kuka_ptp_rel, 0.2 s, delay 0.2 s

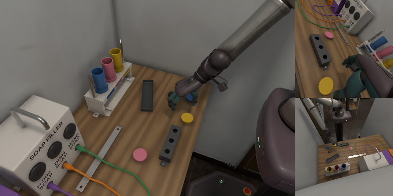R joints 77 64 39 120 34 4 -127, 390 -132 92, 1 0 -100, 81 59 0, 77, tips 14 1 125, 24 93 125, 7 92 125, -10 40 66, -21 39 59. Torso joints 820. Base. Camera 309 440 735, 27 -63 -73, -92 -39 0

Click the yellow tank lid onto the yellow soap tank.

PTP_REL {A1 0.16, A2 0.39, A3 0.01, A4 -0.02, A5 -0.36, A6 -0.24, A7 0.04}
GRIP(77.0)
